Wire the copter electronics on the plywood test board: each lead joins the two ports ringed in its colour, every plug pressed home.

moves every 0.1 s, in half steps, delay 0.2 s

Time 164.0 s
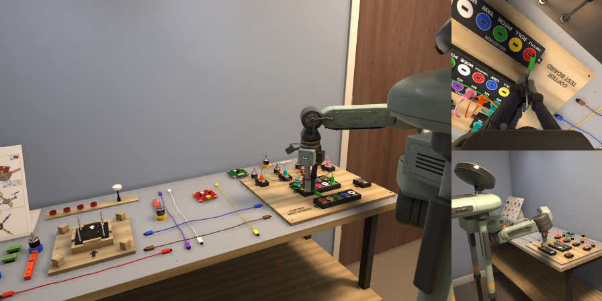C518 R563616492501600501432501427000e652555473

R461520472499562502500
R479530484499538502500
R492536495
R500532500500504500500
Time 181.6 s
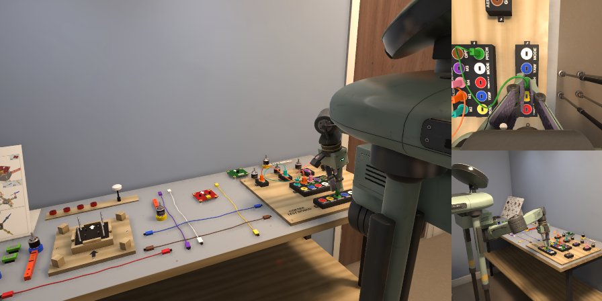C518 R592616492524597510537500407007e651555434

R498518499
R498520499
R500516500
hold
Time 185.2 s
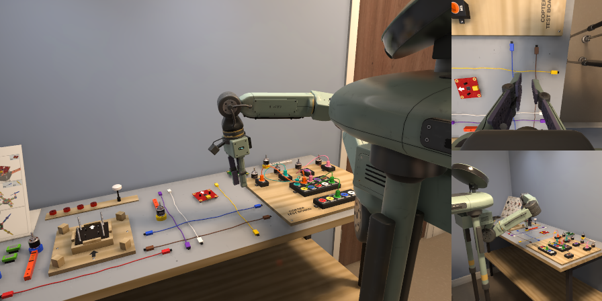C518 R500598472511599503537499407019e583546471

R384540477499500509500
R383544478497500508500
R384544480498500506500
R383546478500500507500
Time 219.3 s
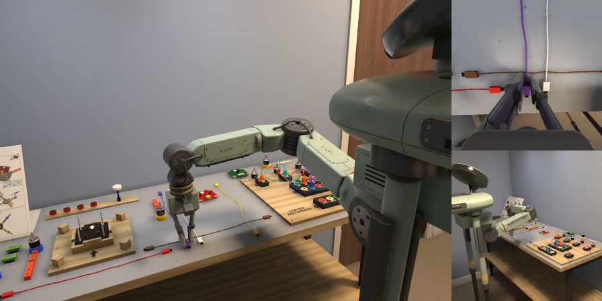C518 R464625442500600500594500534013e549562472

R519396508503500507500
R525394509505500508500
R522418510505500508500
R516446508503500507500
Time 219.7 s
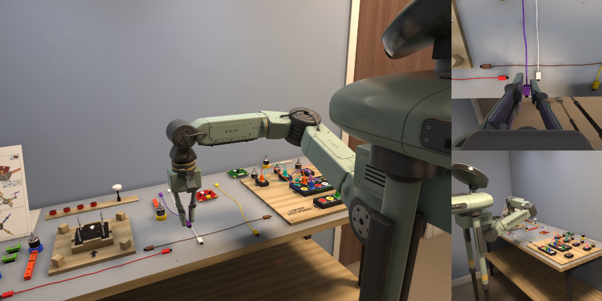C518 R468605443495600502594504534013e556553471

R509474504
hold
R500500500
hold
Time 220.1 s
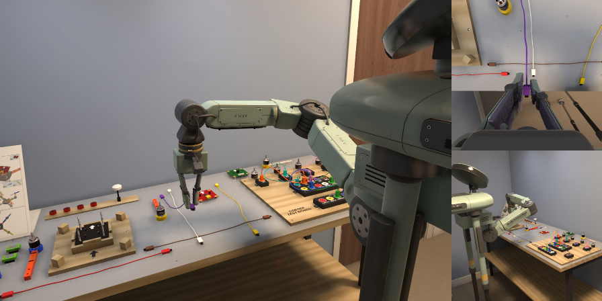C518 R470597444492600503594506534013e559550471

hold
B500499500
B500495500
B500487500
B500478500
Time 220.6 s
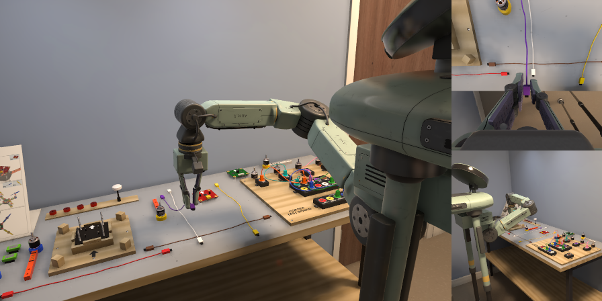C518 R470598444493600503594506534013e560550471

B500471500
B500465500
B500462500
B500462500
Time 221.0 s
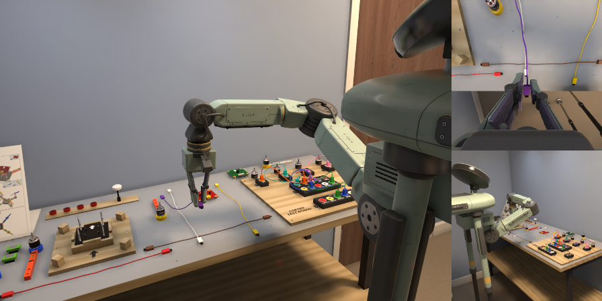C518 R479598448493600503594506534013e570550475

B500464500
B500469500
B500477500
B500485500
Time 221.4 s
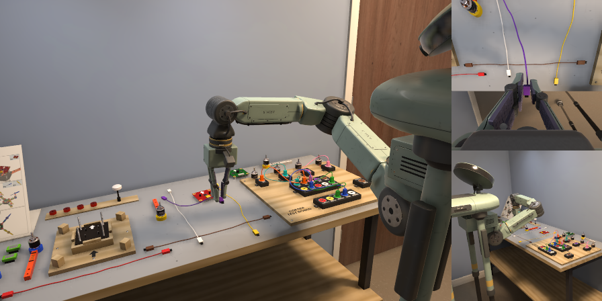C518 R493597454493600503594506534013e584550481

hold
hold
hold
hold
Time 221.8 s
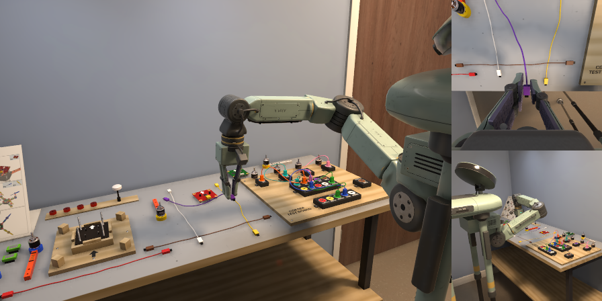C518 R498597456492600503594506534013e587550482

hold
hold
hold
R519498503502492501500
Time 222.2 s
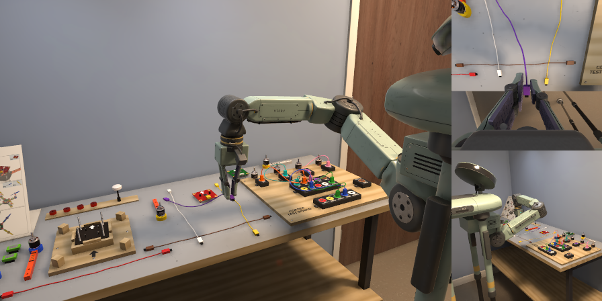C518 R498598456493600503594506534013e587550482

R543498507504482501500
R580494516509466501500
R608492521513454502500
R630492525517446499500
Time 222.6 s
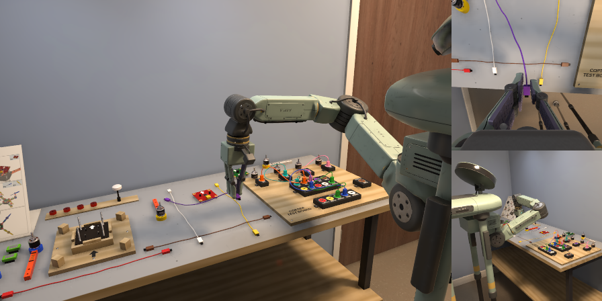C518 R506597457491599506589505546013e596551484

R637492525518442498500
R641492525519440496500
R642492528518440495500e650532476
R631492537519450493500e648524460
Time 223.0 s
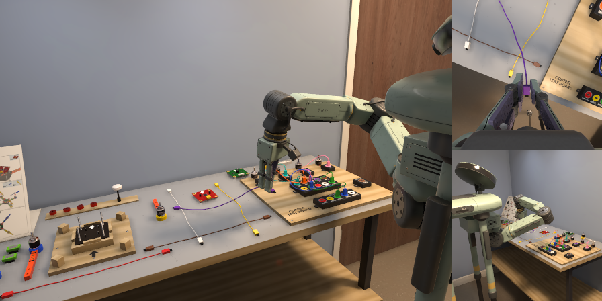C518 R534595462487598515563497577013e624556485

R619494551519462493500e643514443
R595498578517486497500e620506437
R570502605516510501500e589510448
R551504624514528507500
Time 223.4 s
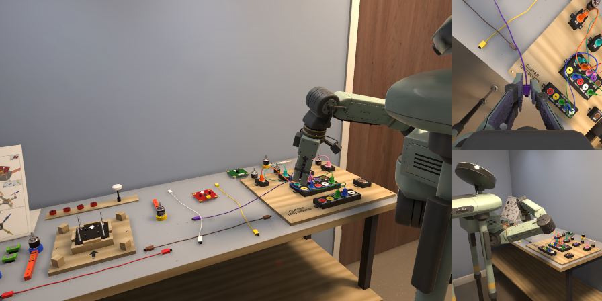C518 R558594473485596524541484590013e653561474

R543506635513536509500
R543506643514540512500
R540508643515542514500
R537514637516542520500
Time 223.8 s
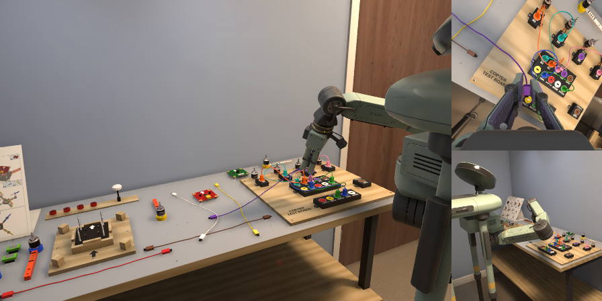C518 R568595500486592536561480577013e663565469

R539522635515544524500
R539534623514542533500
R537544612512540536500
R529554591510534533500
